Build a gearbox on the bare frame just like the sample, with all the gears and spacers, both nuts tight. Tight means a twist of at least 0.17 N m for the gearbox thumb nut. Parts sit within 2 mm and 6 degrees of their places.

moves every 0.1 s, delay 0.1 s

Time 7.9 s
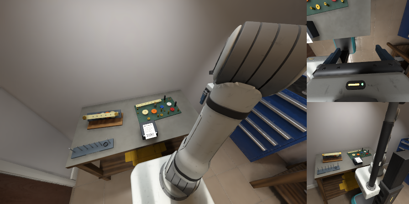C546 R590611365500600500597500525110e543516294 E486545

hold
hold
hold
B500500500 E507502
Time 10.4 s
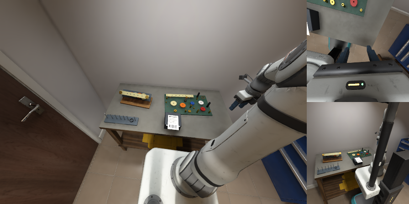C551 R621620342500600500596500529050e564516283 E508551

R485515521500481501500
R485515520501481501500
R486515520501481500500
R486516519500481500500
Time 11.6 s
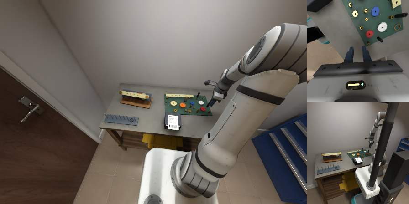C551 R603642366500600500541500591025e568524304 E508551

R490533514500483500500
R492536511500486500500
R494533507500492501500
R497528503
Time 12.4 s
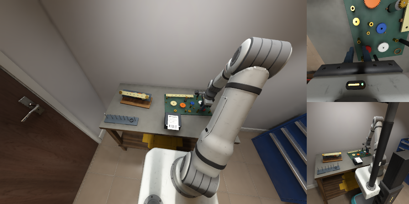C551 R598664373500600500515500599025e572535320 E508551

R500500500
hold
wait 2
R496502503
R492506505
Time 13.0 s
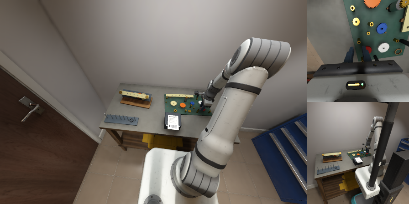C551 R598665373500600500515500599025e572535320 E508551

R493514504
R497522502500499500500
R500525500
R500523500500500500500
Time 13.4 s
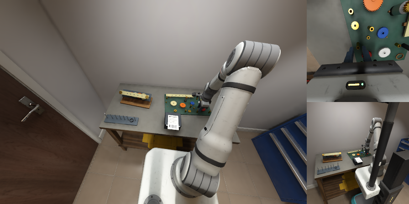C551 R596672375500600500514500599025e572538324 E508551

R500516499
R500509500
R500503500
hold
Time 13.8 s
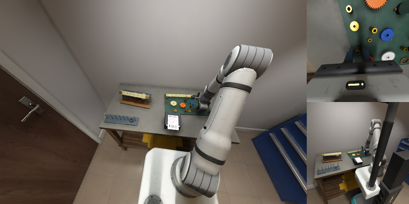C551 R596678375500600500514500599025e574542328 E508551

hold
R500500500500500500474
hold
hold
hold
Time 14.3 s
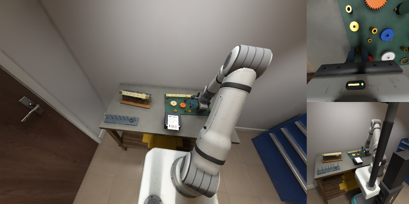C551 R596678375500600500514500599013e574542328 E508551

hold
hold
R500498499
R500494499
R497486499
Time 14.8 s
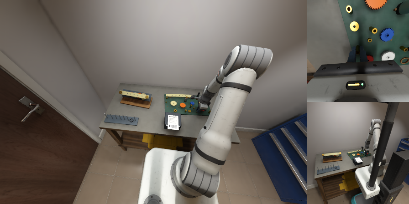C551 R596678375500600500514500599011e574542328 E508551

R493476499
R482469498
R467469496
R454474494
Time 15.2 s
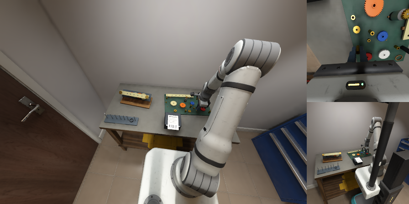C551 R591668374500600500514500599011e570537323 E508551

R447481493
R445487493
R445491493
R444493493500499500500
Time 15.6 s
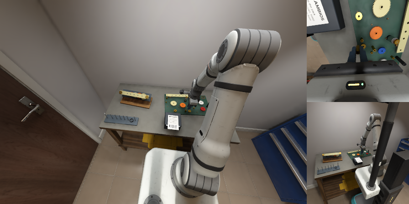C551 R569660371501600500514500599011e557529316 E508551

R444494492
R444493492
R444493493
R443493493
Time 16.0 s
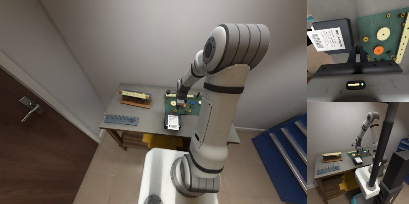C551 R545657368501600500513499599011e546525312 E508551

R443493493499499501500
R444493493
R444494493
R444494494
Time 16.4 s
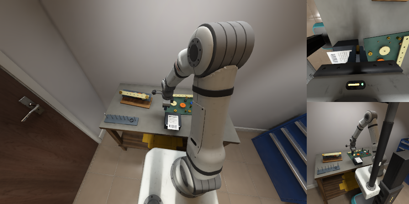C551 R522655365501600500513500599011e535524309 E508551

R443493493
R443493493
R443493493500499501500
R444494493
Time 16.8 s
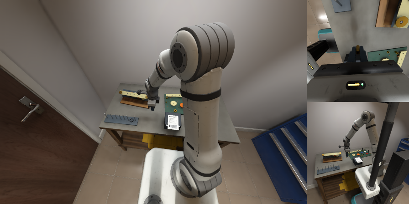C551 R498652362501600500512500599011e525524306 E508551

R444494493
R443493493
R443493493
R444496494
